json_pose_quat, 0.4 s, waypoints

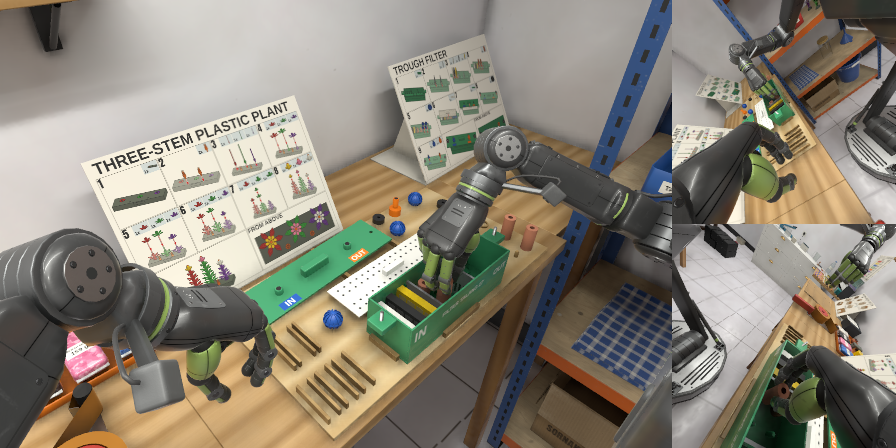R 389 -197 98, 0 2 -100, -1 100 2, 14, tips 16 31 125, 24 59 125, 6 61 125, -11 43 56, -22 42 51. L 388 183 201, -1 0 -100, -1 100 0, 20, tips 15 -30 124, 24 -64 126, 6 -65 126, -10 -40 66, -21 -39 60. Base. Camera 110 300 614, 59 -54 -60, -67 -74 0
{"right": {"position": [0.389, -0.197, 0.098], "rotation": [0.000, 0.006, -1.000, -0.009], "gripper": 0.014, "thumb": [0.016, 0.031, 0.125], "index": [0.024, 0.059, 0.125], "middle": [0.006, 0.061, 0.125], "ring": [-0.011, 0.043, 0.056], "little": [-0.022, 0.042, 0.051]}, "left": {"position": [0.388, 0.183, 0.201], "rotation": [0.003, 0.003, -1.000, 0.001], "gripper": 0.020, "thumb": [0.015, -0.030, 0.124], "index": [0.024, -0.064, 0.126], "middle": [0.006, -0.065, 0.126], "ring": [-0.010, -0.040, 0.066], "little": [-0.021, -0.039, 0.060]}, "base": [0.000, 0.000, 0.000]}

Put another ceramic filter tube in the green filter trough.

{"right": {"position": [0.389, -0.196, 0.087], "rotation": [-0.001, 0.007, -1.000, -0.010], "gripper": 0.000, "thumb": [0.015, 0.044, 0.121], "index": [0.023, 0.054, 0.124], "middle": [0.006, 0.053, 0.122], "ring": [-0.011, 0.043, 0.055]}, "left": {"thumb": [0.015, -0.029, 0.124], "index": [0.024, -0.063, 0.126]}}
